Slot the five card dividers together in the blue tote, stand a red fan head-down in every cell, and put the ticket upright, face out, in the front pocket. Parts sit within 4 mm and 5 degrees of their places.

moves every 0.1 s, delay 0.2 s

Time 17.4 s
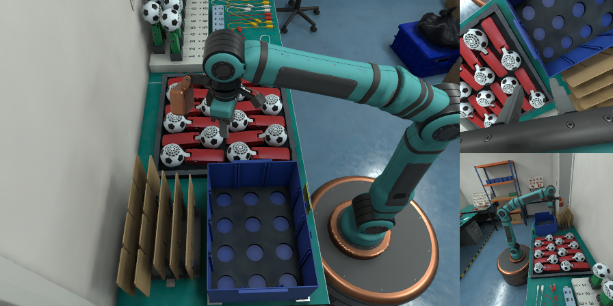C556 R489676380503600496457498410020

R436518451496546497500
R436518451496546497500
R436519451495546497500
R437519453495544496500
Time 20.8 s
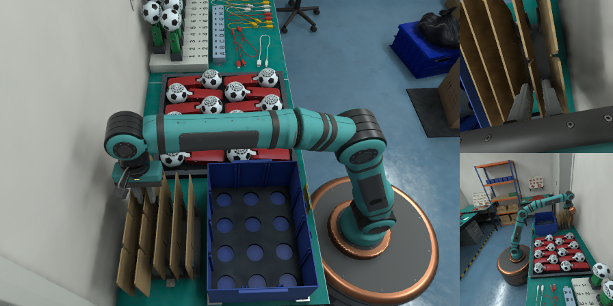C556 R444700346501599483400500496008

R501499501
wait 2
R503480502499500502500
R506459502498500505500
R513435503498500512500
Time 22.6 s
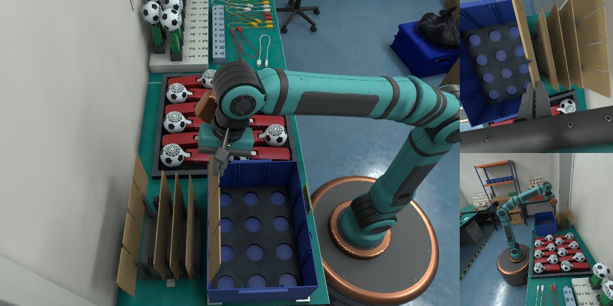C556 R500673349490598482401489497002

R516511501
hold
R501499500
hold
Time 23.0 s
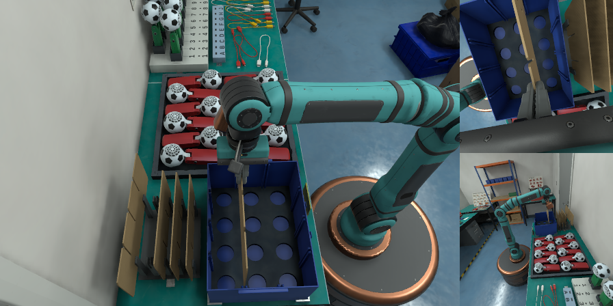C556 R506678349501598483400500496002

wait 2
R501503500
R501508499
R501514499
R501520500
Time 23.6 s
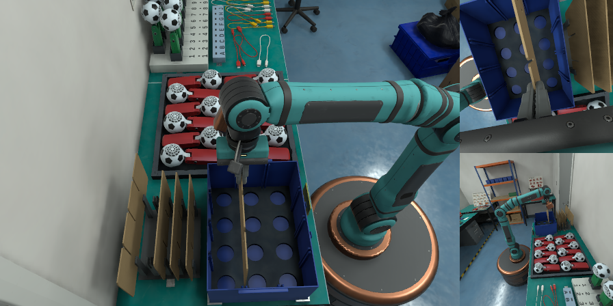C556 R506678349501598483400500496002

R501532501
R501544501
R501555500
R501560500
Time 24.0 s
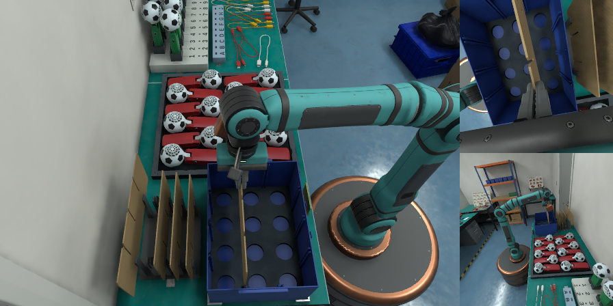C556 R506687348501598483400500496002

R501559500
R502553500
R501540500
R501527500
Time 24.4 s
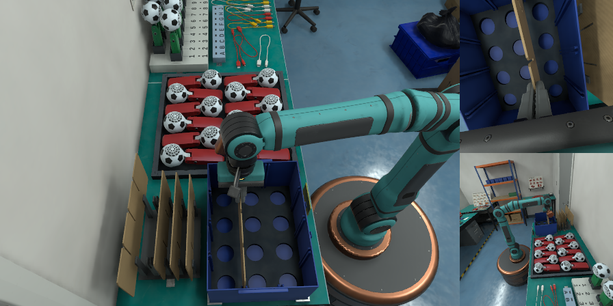C556 R506708348501598483400500496002

R501513500
hold
hold
hold
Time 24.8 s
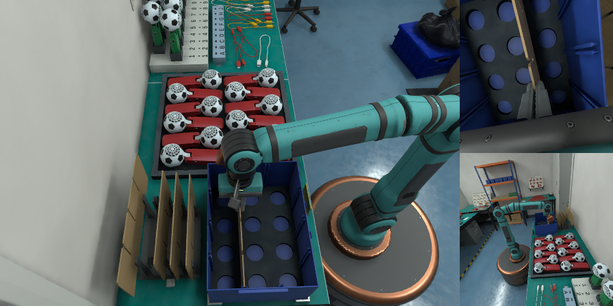C556 R506717348501598483400500496002

R501499500
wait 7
R501499500500500500518
hold
hold
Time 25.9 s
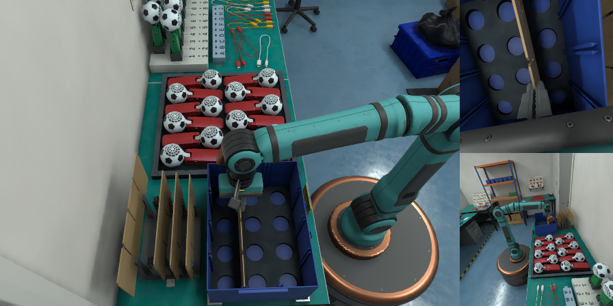C556 R506717348501598483400500496014

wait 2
R501492501500494501500
R502482501500484504500
R500472501500473507500
R497467500500464509500
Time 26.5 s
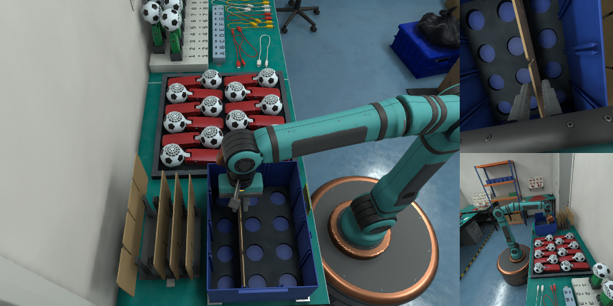C556 R506715348501598483401499489020

R490467500500459510500
R484469500499457510500
R477471500499456510500
R471474500499456511500
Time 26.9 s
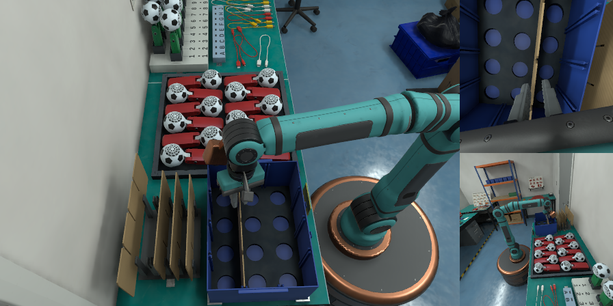C556 R503704348498598482417488445020

R465477499499456511500
R461480499499457511500
R457482499499457511500
R454484499499457511500
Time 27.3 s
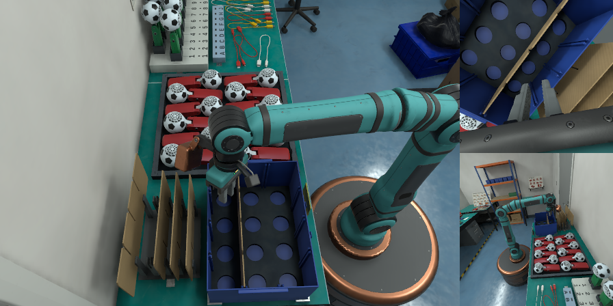C556 R491696348496598479460479411020

R452486499499457511500
R451487498499457511500
R450489498499457511500
R451490499499456511500
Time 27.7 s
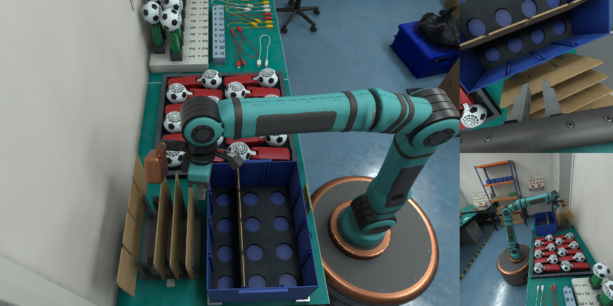C556 R477691347495597476507476403020

R451492499499456511500
R453493499499456511500
R455494498499457512500
R458495498499457511500
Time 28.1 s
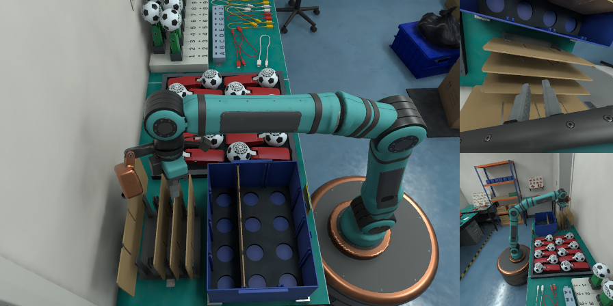C556 R457688346496596472564481426020

R462496499499457511500
R465497499499457511500
R471498500499460510500
R478498500499465509500
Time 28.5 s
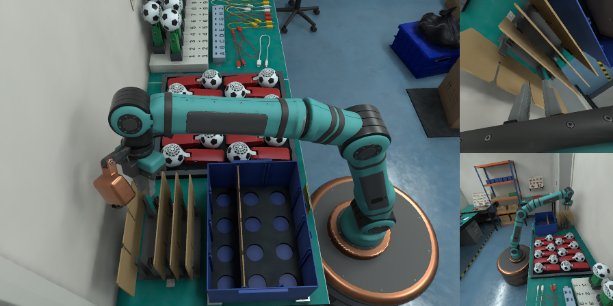C556 R442687345499595470595492470020

R486498500500475506500
R494498500
R499499500500496501500
hold
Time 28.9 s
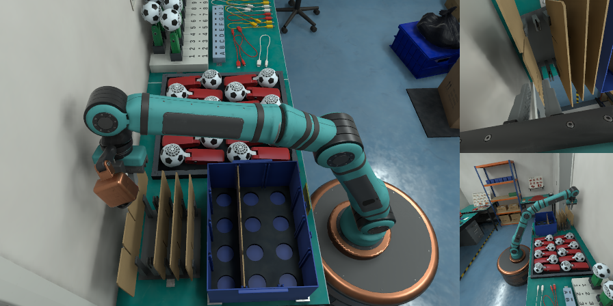C556 R435686345501595469600500504020

hold
hold
R500509500
R500519500
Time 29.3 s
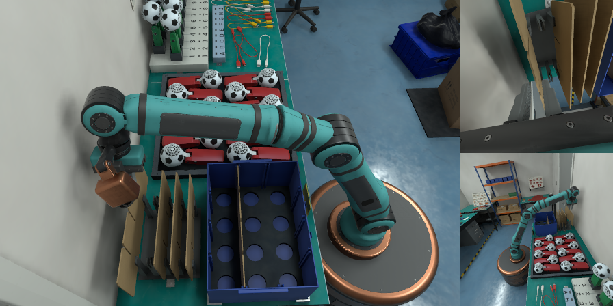C556 R436686345501595469600500504020

R501527500
R501525501
R501517501
R501508501
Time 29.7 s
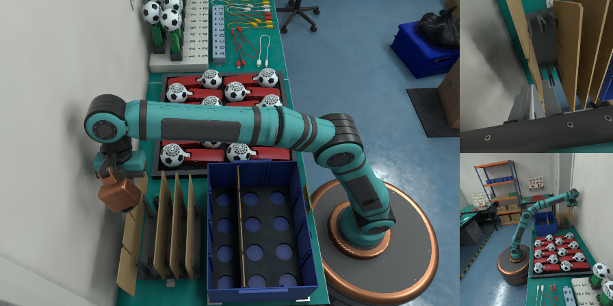C556 R435694345501595469600500504020

hold
hold
hold
R501499501500500500480
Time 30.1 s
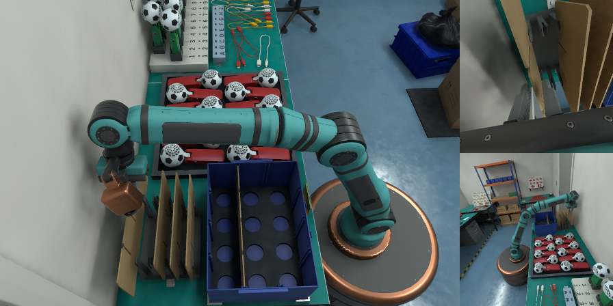C556 R435697345501595469600500504020

hold
hold
hold
hold
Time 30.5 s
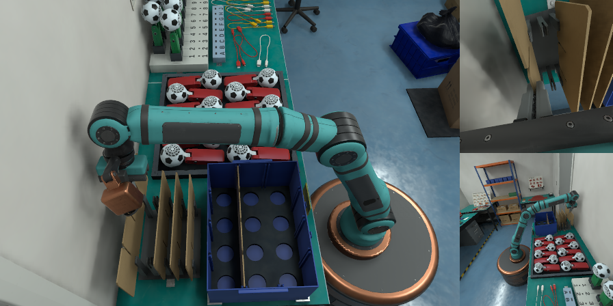C556 R435697345501595469600500504002

hold
R503484501499500501500
R504469501498500503500
R504452502
R504445503498500504500
R508442504499500503500
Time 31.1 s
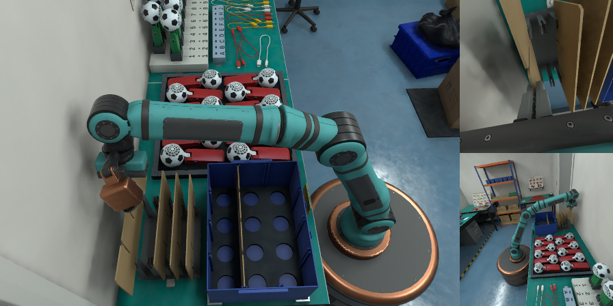C556 R436688345499595468600503504002

R514441504499501504500
R524443504
R531449504500500503500
R542466504501499501500
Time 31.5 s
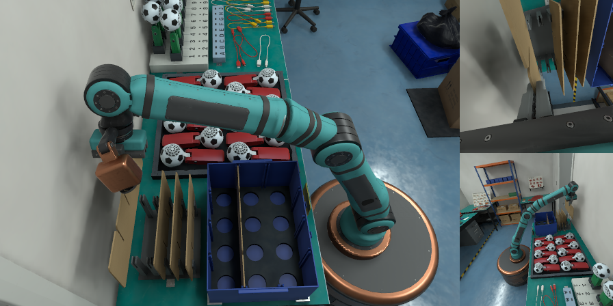C556 R441666347494594467600507503002

R552483504502498500500
R560501503503498499500
R563513503503498499500
R563522503502498498500
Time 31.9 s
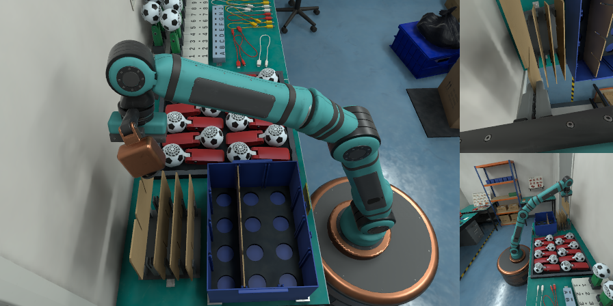C556 R459661348495595469600507505002

R563524502501497498500
R562521502500498497500
R562518500499498497500
R560514500
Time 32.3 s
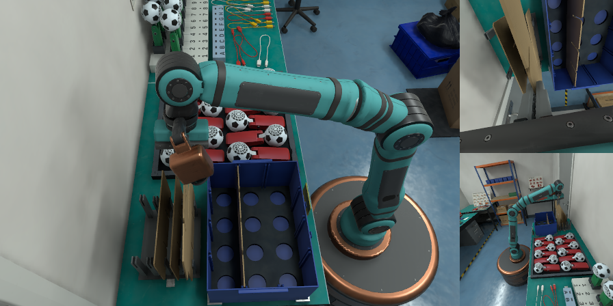C556 R481669349498595470600505508002

R558511499499500498500
R555507500499501498500
R552506500
R549505500499501498500
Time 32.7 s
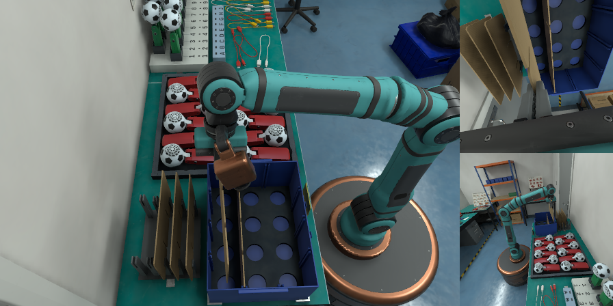C556 R501674349500595469600502508002

R546505499500501499500
R542504500500501499500
R538503500501501499500
R533503501501502499500
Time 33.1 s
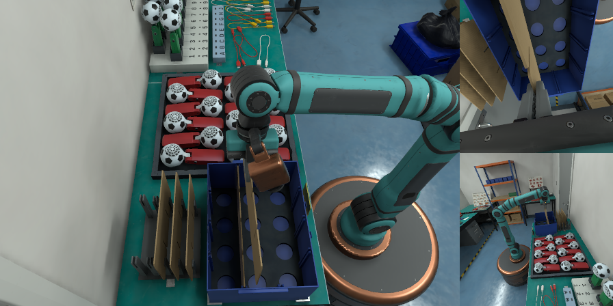C556 R515676349501595469600501507002

R529503501
R524502501
R519501501499501500500
R511500500
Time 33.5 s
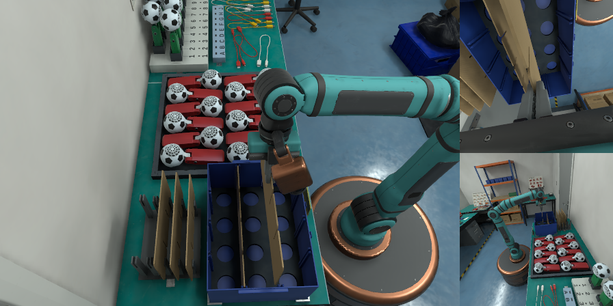C556 R526677349501595469600500505002

hold
hold
hold
hold
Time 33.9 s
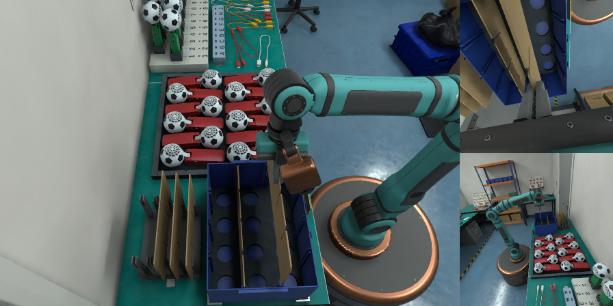C556 R528678349501595469600500504002

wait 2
R502503500
R502508500
R502514500
R501520500
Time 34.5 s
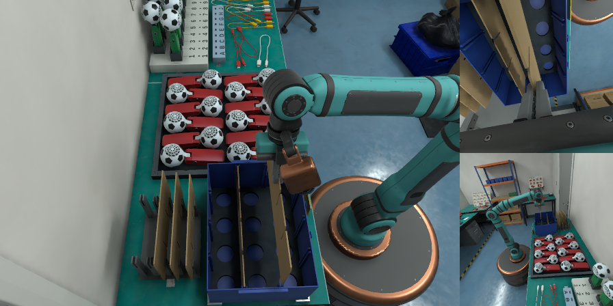C556 R528679349501595469600500504002

R500533500
R501545500
R501556500
R501559500
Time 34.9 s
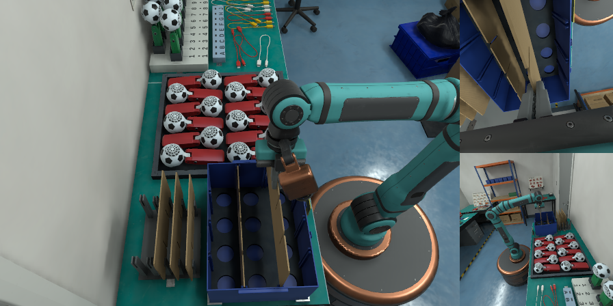C556 R528692349501595469600500504002

R501558500
R501552500
R501539500
R501526500
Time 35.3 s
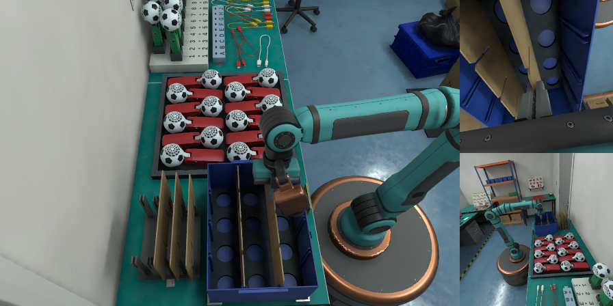C556 R528712349501595469600500504002

R501513500
hold
R501500500500500500500
hold
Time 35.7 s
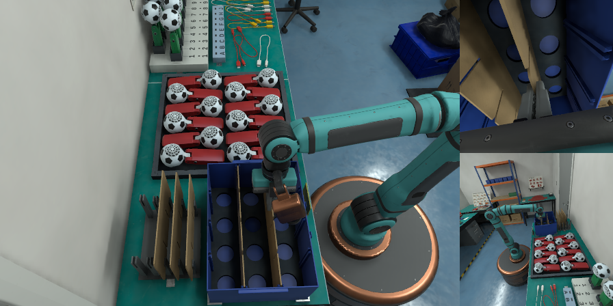C556 R528717349501595469600500504002

hold
R501499500
hold
hold
hold
R501499500500500500518
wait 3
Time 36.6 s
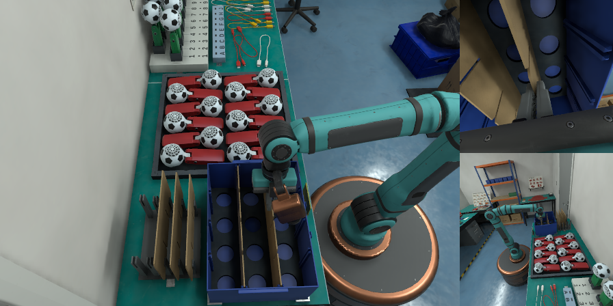C556 R528717349501595469600500504020

R501495500500504500500
R502486500500513498500
R502476500500524496500
R500469500500534494500
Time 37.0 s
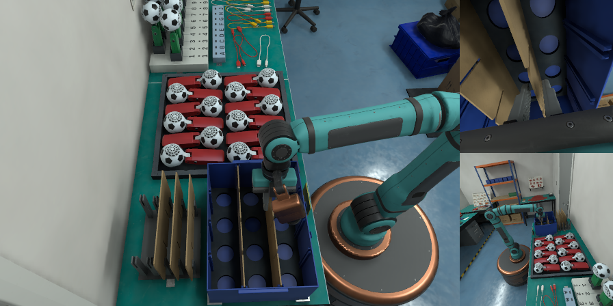C556 R528715349500595469600499495020

R495468499500540493500
R488470498500544493500
R482475497501544493500
R477479496501545493500
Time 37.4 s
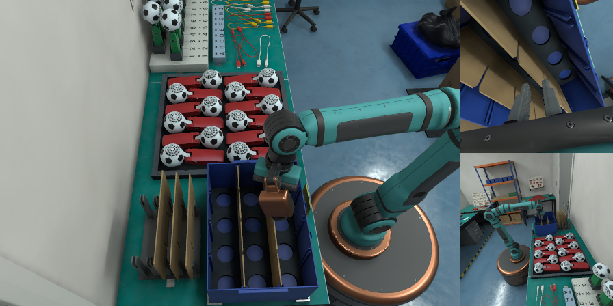C556 R526704349493595471585491449020

R473482495501544493500
R470485494500545494500
R466489493500544494500
R464491493500545494500
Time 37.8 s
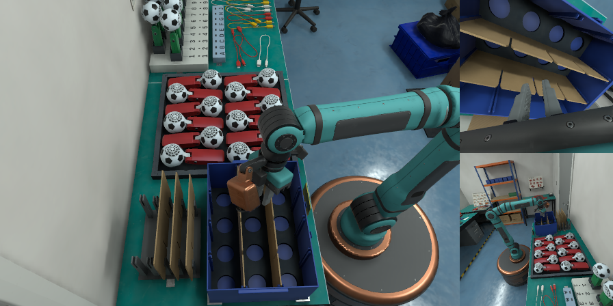C556 R516698347487597477545485412020

R462494492500544493500
R461495492501544493500
R460497492501544494500
R460498492501545494500
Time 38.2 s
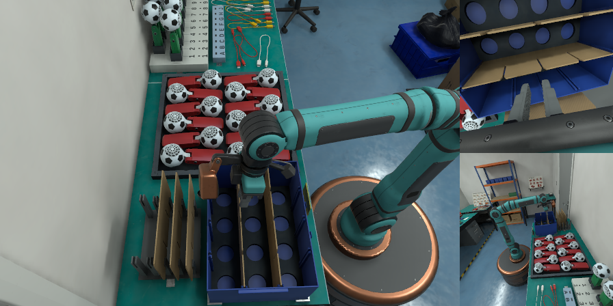C556 R502696344486598486491484402020

R461500492500545494500
R462500492500544493500
R463501493500544493500
R466501493501544493500
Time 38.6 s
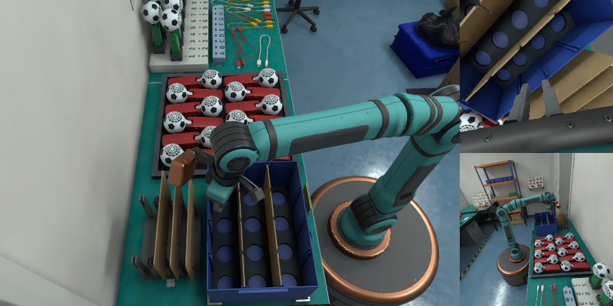C556 R489697341488599492446487417020

R469502493501544493500
R473502494501544493500
R476502495500542493500
R481501496500538494500
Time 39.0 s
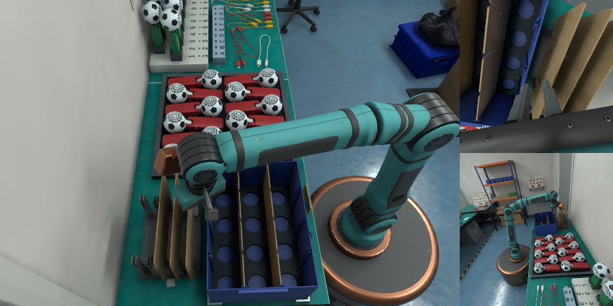C556 R478697338494600499410494458020

R487500497500529496500
R494500498500517498500
R499499500500506499500
hold
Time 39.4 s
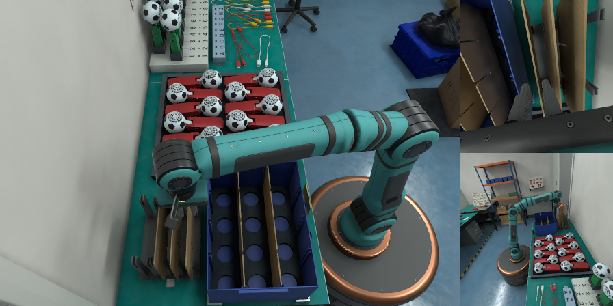C556 R472698336500600500400500496020

hold
hold
R501509501
R501519501
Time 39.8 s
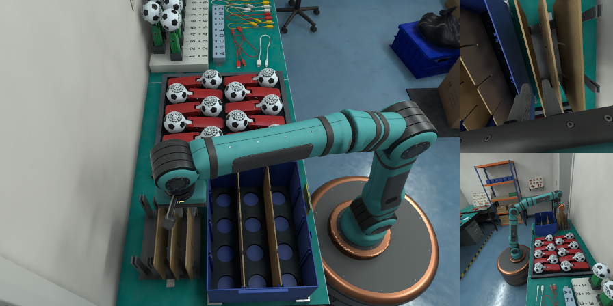C556 R472698337500600500400500496020

R501527501
R501525500
R501517500
hold
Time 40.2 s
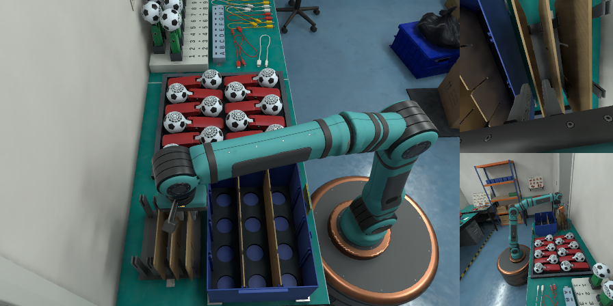C556 R472706337500600500400500496020

R501501501
hold
R501499501500500500480
hold
hold
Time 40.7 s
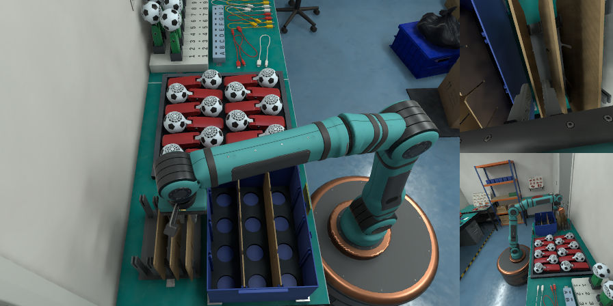C556 R472709336500600500400500496020

hold
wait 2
R501481502499501500500
R501462503
R503438504497497502500
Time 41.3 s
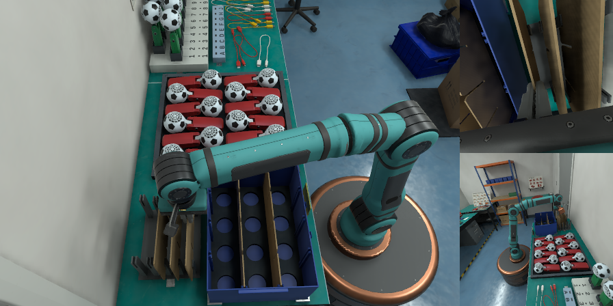C556 R472706337501600499400501496002

R505427503495491503500
R513422499493479503500
R522427493493469502500
R534441486495461502500
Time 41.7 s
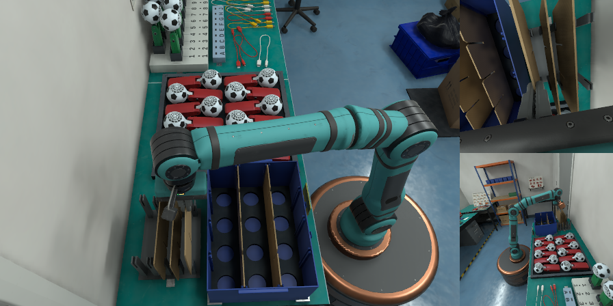C556 R473684337498600495401497486002

R544456481497457502500
R552475478500456502500
R555489476501456502500
R556503475503456502500
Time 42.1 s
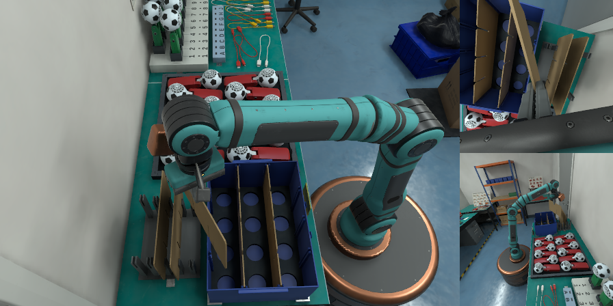C556 R489667330500600491424494435002

R555511475503456502500
R552518476504456502500
R548521478504458502500
R541520481504462502500
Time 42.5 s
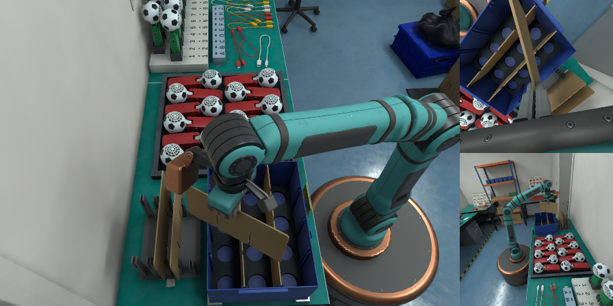C556 R506670322501600495463496407002

R533517485503469502500
R520510492502481501500
R509504497
hold
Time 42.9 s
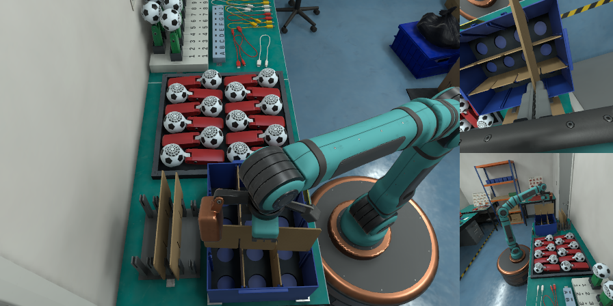C556 R518677316500600500504500400002

R501499501
hold
hold
hold
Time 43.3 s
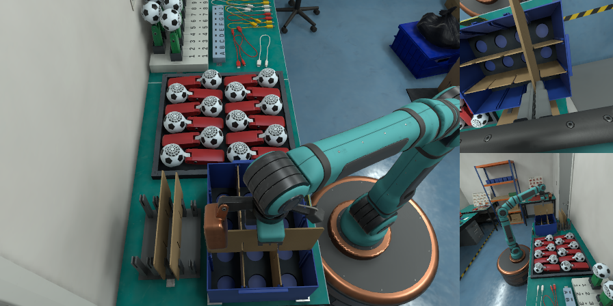C556 R518678316500600500504500400002

hold
R501503501
R502507501
R502514501
R502519501
